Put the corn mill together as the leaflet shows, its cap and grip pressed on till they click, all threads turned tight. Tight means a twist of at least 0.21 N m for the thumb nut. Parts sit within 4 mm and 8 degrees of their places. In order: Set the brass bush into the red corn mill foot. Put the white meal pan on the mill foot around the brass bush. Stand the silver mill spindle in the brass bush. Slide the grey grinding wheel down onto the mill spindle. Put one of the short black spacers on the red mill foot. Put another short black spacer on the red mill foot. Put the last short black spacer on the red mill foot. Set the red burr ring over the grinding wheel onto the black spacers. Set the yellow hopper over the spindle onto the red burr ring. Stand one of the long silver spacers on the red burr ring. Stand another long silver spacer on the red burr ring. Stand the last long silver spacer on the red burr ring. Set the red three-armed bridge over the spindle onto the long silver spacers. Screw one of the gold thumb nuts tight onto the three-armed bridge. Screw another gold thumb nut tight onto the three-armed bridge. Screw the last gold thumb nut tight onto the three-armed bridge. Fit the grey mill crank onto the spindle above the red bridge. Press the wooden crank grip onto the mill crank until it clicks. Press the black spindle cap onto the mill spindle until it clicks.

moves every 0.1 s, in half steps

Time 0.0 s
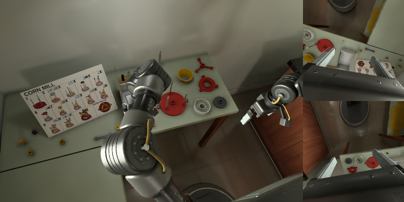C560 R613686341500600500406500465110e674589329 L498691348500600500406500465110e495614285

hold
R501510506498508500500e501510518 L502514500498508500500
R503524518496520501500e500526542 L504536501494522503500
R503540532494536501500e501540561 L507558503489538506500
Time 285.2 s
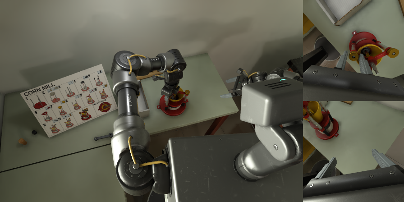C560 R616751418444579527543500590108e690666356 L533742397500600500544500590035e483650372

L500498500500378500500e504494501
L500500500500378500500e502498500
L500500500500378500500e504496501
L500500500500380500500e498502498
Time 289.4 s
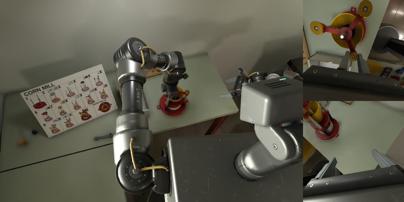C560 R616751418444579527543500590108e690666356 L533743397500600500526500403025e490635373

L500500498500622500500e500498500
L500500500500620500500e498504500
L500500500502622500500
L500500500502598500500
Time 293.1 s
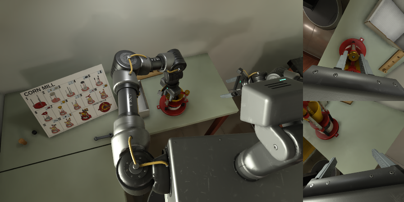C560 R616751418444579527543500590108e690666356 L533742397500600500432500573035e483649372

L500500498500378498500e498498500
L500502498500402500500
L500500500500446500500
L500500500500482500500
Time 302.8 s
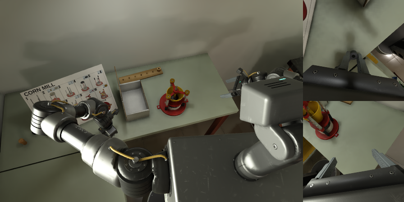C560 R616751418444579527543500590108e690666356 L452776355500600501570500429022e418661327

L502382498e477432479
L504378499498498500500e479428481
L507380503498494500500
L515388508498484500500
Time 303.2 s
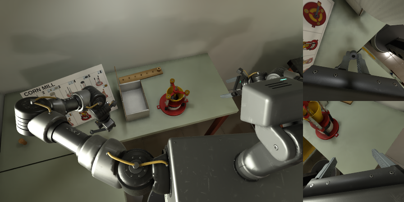C560 R616751418444579527543500590108e690666356 L453751356500600501571500430022e414648322

L527398516500474500500
L542414524500458500500
L556428534498446500500
L569436540498432500500e540462567
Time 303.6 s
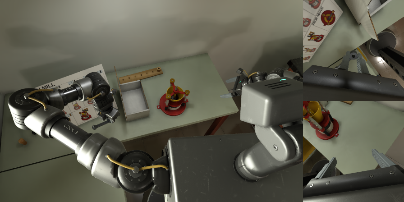C560 R616751418444579527543500590108e690666356 L460734359500600501587500450022e416640326

L578438547500424500500e554446577
L584438550500418500500e567438581
L584440550500418500500e568440575
L586440550500416500500e577438571
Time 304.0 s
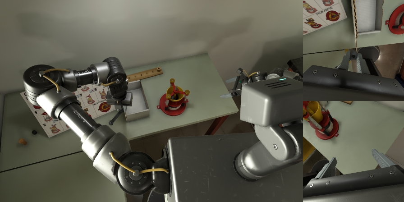C560 R616751418444579527543500590108e690666356 L473724368500600500600500493022e427630341

L586440550500412500500e576440563
L587446552500412500500e582450561
L591452553500410500500e585450556
L591462553500410500500e591458553
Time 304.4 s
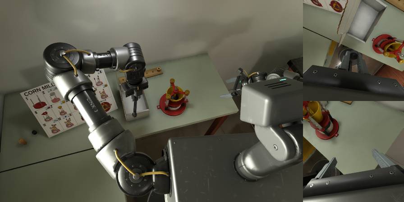C560 R616751418444579527543500590108e690666356 L490713377500600500588500548022e443619353

L591472553500408500500e588474549
L593482555500406500500e588496549
L593494555500406500500e586508548
L593504553502408500500e595500542
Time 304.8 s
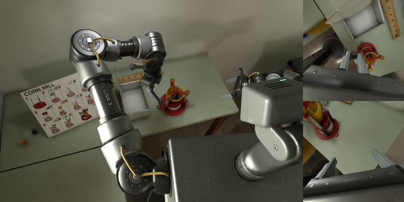C560 R616751418444579527543500590108e690666356 L510708389499600500537501593022e460617362

L591512553502408500500e599502538
L591520553502408500500
L593528555500406498500
L589534553500410498500
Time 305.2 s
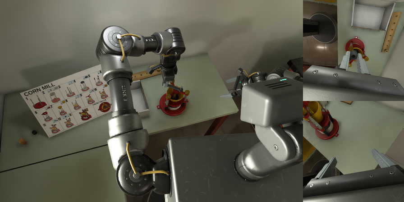C560 R617751418444579527543500590108e690666356 L528712399499600500477500597022e480621369

L582536548500418500500e596540522
L564536539502432500500e585526514
L551536529502448500500e568524508
L531544520502466500500
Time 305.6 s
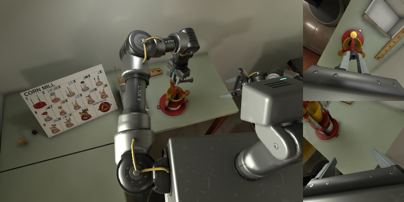C560 R617751418444579527543500590108e690666356 L541719407499600499435500576022e496627372

L518550511502480500500
L505538507502490500500
hold
hold
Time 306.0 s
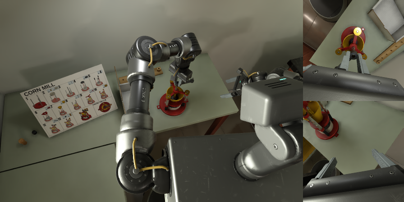C560 R616751418444579527543500590108e690666356 L544726409499600500428500569022e500633373

hold
L502498498
hold
hold
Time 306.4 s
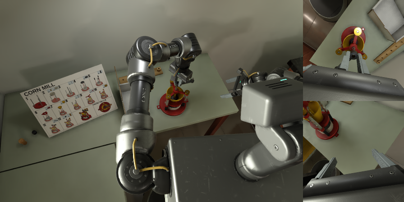C560 R617751418444579527543500590108e690666356 L544726409499600500428500569022e500633373

hold
L500508498
L500518498
L500522498500502498500
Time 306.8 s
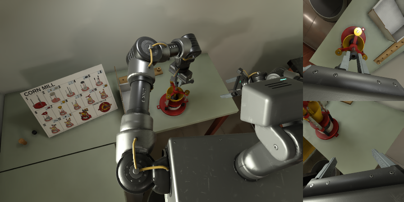C560 R616751418444579527543500590108e690666356 L544727409499600500428500569022e500634373

L500518500
L498514500
L498512500
L500510498
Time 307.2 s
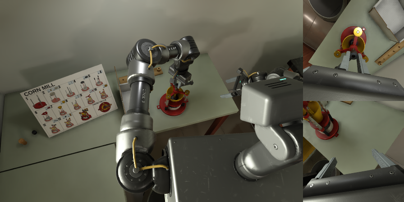C560 R616751418444579527543500590108e690666356 L544731409500600500429500570022e500637373

L502508500
L502510500
L500514500
L498518500500500500500
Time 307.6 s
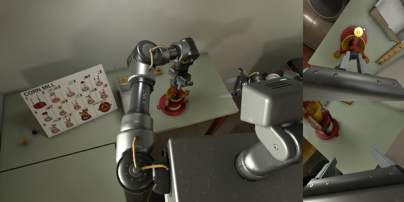C560 R616751418444579527543500590108e690666356 L544733409500600500429500570022e501638374

L498518500
L500512500
hold
hold
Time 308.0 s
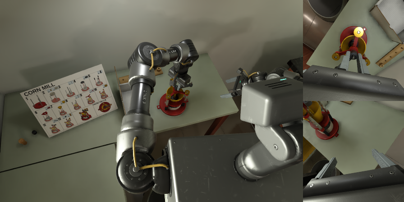C560 R616751418444579527543500590108e690666356 L544736409500600500428500570022e501640374

hold
L500500500500500500510
L498494500500500500509
L496468499
L489436496500502500500
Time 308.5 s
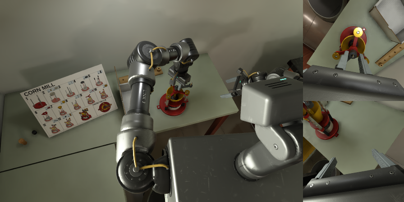C560 R616751418444579527543500590108e690666356 L544732409500600500429500570031e501639374

L474426486498508502500
L454434477497512505500e461442494
L436448467497518507500e446442490
L421452461495522509500e437448487
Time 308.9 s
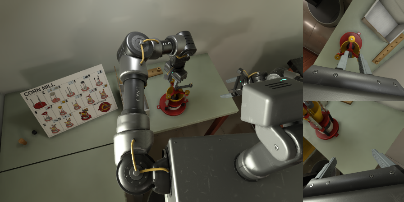C560 R617751418444579527543500590108e690666356 L535720404497600499435499576031e493628372

L408454455495526509500e427450483
L402454452494528511500e430440476
L395456449494528511500e433432470
L395460449494528511500e434436465
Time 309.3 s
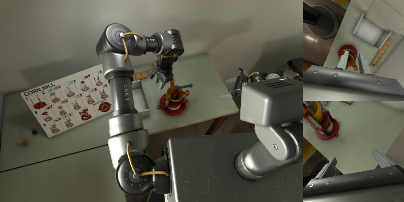C560 R616751418444579527543500590108e690666356 L516712395489599497450498587031e479617368

L397462449494528511500
L395462449494530511500
L396464451494530511500
L394468453494530511500
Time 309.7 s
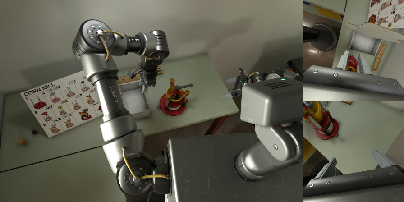C560 R616751418444579527543500590108e690666356 L496705386482598496469498595031e465608361

L392472454496530513500e434468453
L390478456496530513503e434472451
L387486458496530513500e432480450
L385494463498530512500e429492448
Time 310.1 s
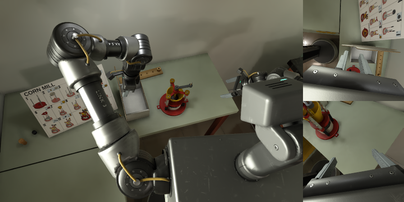C560 R617751418444579527543500590108e690666356 L474701378474596498488499599034e451603351

L384504467500530512500e429502446
L382512471500530514503
L385518473500530514500
L385522475502530514500
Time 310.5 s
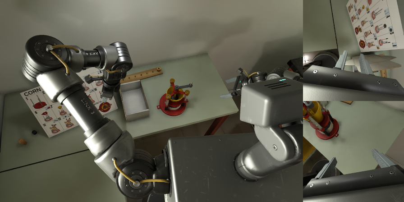C560 R616751418444579527543500590108e690666356 L452703372466594505509498600037e437604341

L385526477502530512500
L388530478502530512504e427536430
L386534479502530512500e430542426
L388536478504530514500
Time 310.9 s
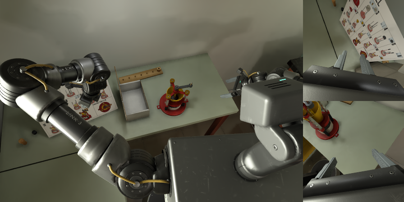C560 R616751418444579527543500590108e690666356 L430709368461591513529499596041e423612328

L388538478504530514500e425572402
L394538480504528512503e430586395
L406538482501524510500e443588403
L425536485501520508500e459580417
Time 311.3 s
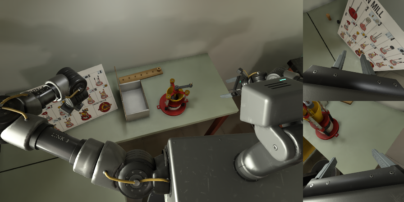C560 R616751418444579527543500590108e690666356 L411717365458588522545500589044e409626309

L446532490501514508500e475560439
L463526493503510506500e483546456
L482514499
hold
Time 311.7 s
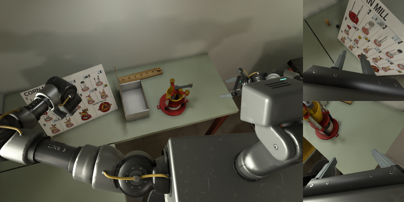C560 R616751418444579527543500590108e690666356 L405721364457587525550500586044e406636299

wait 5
L502500500
hold
hold
hold
B500500505
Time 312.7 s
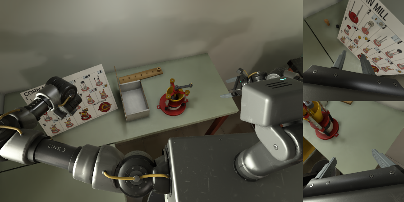C560 R616751418444579527543500590108e690666356 L405721364457587525550500586044e406636299

B500500519
R498500500 L498500498 B500500538
L495500497 B500500554
R492498499 L493502495 B500500561
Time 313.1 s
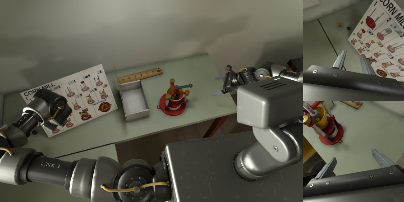C560 R599751423441578520533500595108e681666367 L395721345454587520540500592044e403636285

B500500559
B500500549
B500500532
R508500501 L507496503 B502500513
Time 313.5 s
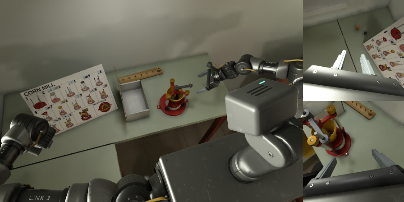C560 R578751426440579513521500598108e665666383 L385721322452587514528500596044e402636261

L505496507 B511500499
B527500494
R499504506 L499502508 B543500493
B553500492
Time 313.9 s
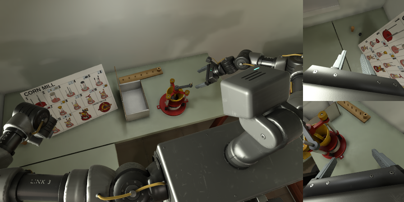C560 R578749434439578514522499598108e663666392 L384720333452586516529499596044e399636272

B555500492
B553500492
B544500493
B529500495
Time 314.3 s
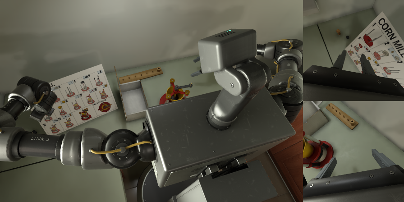C560 R574751457440579514524501597108e659666410 L378721361453587516531500595044e393636296

B512500498
hold
hold
L501498494
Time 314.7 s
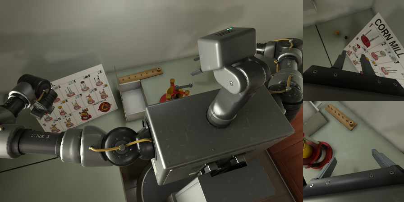C560 R575750457440579515524500597108e659666412 L378721361452587516532500595044e392636299

R500502502
hold
hold
hold
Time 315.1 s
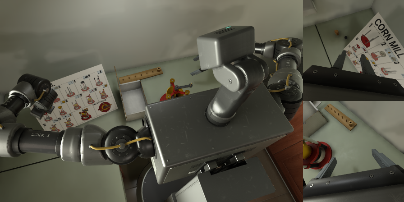C560 R574751458440579515524500597108e659666412 L378721362453587516532500595044e392636299

hold
hold
hold
L489524496500504502500
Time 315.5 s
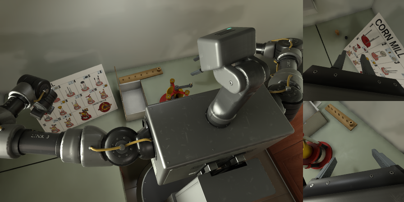C560 R574751458440579515524500597108e659666412 L378721361452587516532500595044e392636299

L476550487500508502500e497536468
L462572477503512504500e502550449
L451576473505514505500e503546441
L440572466505518505500
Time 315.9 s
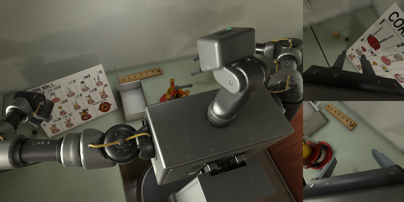C560 R574751458440579515524500597108e659666412 L371735358452585521539499592044e392643292

L434558463505520507500
L430552462505522507500
L427550458505524509500
L425550459505524509500
